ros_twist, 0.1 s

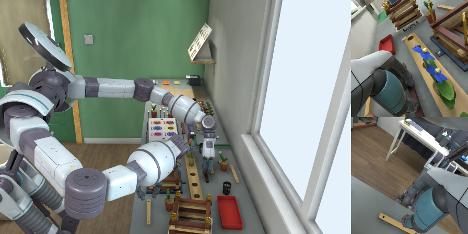R 557 -257 133, 0 0 -100, -100 0 0, 27, tips 21 34 153, 34 82 155, 9 81 154. L 861 80 33, 0 1 -100, -1 100 1, 31, tips 22 -31 154, 33 -83 155, 10 -83 155. Base. Camera 594 -1276 976, 6 90 -42, 100 -5 3

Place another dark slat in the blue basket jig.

right_twist: {linear: {x: 0.000, y: 0.000, z: 0.000}, angular: {x: 0.00, y: 0.00, z: 0.00}}
right_gripper: {position: 0.027}
right_thumb: {thumb_x: 0.000, thumb_y: 0.000, thumb_z: 0.000}
right_index: {index_x: 0.000, index_y: 0.000, index_z: 0.000}
right_middle: {middle_x: 0.000, middle_y: 0.000, middle_z: 0.000}
left_twist: {linear: {x: 0.012, y: -0.084, z: 0.000}, angular: {x: 0.00, y: 0.00, z: 0.00}}
left_gripper: {position: 0.029}
left_thumb: {thumb_x: 0.000, thumb_y: 0.000, thumb_z: 0.000}
left_index: {index_x: 0.000, index_y: 0.000, index_z: 0.000}
left_middle: {middle_x: 0.000, middle_y: 0.000, middle_z: 0.000}
cmd_vel: {linear: {x: 0.000, y: 0.000}, angular: {z: 0.00}}
